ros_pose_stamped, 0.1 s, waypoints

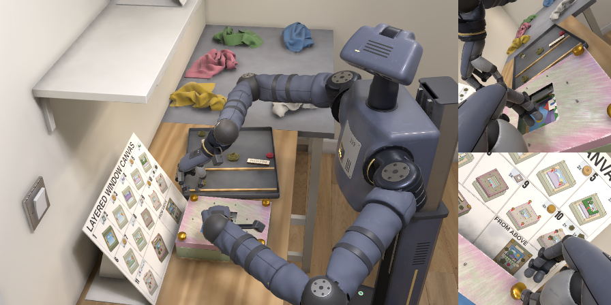R 545 -132 117, 0 0 -100, 99 -16 1, 15, tips 15 32 125, 24 61 126, 7 63 125, -10 40 66, -21 39 60. L 470 57 99, -1 -26 -97, 7 96 -26, 58, tips 13 4 124, 23 -69 126, 6 -69 126, -10 -40 67, -22 -39 60. Base. Camera 554 1149 1165, -8 -81 -59, -99 11 -2
right_pose: {position: {x: 0.5445, y: -0.1316, z: 0.1165}, orientation: {x: 0.760, y: 0.650, z: 0.001, w: 0.003}}
right_gripper: {position: 0.0150}
right_thumb: {thumb_x: 0.0153, thumb_y: 0.0320, thumb_z: 0.1246}
right_index: {index_x: 0.0239, index_y: 0.0614, index_z: 0.1255}
right_middle: {middle_x: 0.0065, middle_y: 0.0626, middle_z: 0.1251}
right_ring: {ring_x: -0.0101, ring_y: 0.0400, ring_z: 0.0662}
right_little: {little_x: -0.0213, little_y: 0.0385, little_z: 0.0597}
left_pose: {position: {x: 0.4704, y: 0.0573, z: 0.0985}, orientation: {x: -0.033, y: -0.991, z: 0.129, w: 0.003}}
left_gripper: {position: 0.0579}
left_thumb: {thumb_x: 0.0131, thumb_y: 0.0037, thumb_z: 0.1239}
left_index: {index_x: 0.0233, index_y: -0.0694, index_z: 0.1256}
left_middle: {middle_x: 0.0063, middle_y: -0.0691, middle_z: 0.1256}
left_ring: {ring_x: -0.0098, ring_y: -0.0402, ring_z: 0.0665}
left_little: {little_x: -0.0216, little_y: -0.0394, little_z: 0.0596}
base: {forward: 0.0000, left: 0.0000, turn_left: 0.000}

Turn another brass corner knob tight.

right_pose: {position: {x: 0.5365, y: -0.1300, z: 0.1182}, orientation: {x: 0.720, y: 0.694, z: 0.009, w: 0.010}}
right_gripper: {position: 0.0063}
right_thumb: {thumb_x: 0.0153, thumb_y: 0.0370, thumb_z: 0.1246}
right_index: {index_x: 0.0238, index_y: 0.0569, index_z: 0.1255}
right_middle: {middle_x: 0.0065, middle_y: 0.0576, middle_z: 0.1251}
right_ring: {ring_x: -0.0101, ring_y: 0.0400, ring_z: 0.0663}
right_little: {little_x: -0.0210, little_y: 0.0386, little_z: 0.0597}
left_pose: {position: {x: 0.4777, y: 0.0545, z: 0.1070}, orientation: {x: 0.047, y: -0.992, z: 0.121, w: -0.006}}
left_gripper: {position: 0.0341}
left_thumb: {thumb_x: 0.0151, thumb_y: -0.0218, thumb_z: 0.1252}
left_index: {index_x: 0.0233, index_y: -0.0696, index_z: 0.1256}
left_middle: {middle_x: 0.0063, middle_y: -0.0692, middle_z: 0.1256}
left_ring: {ring_x: -0.0099, ring_y: -0.0402, ring_z: 0.0669}
left_little: {little_x: -0.0212, little_y: -0.0396, little_z: 0.0597}
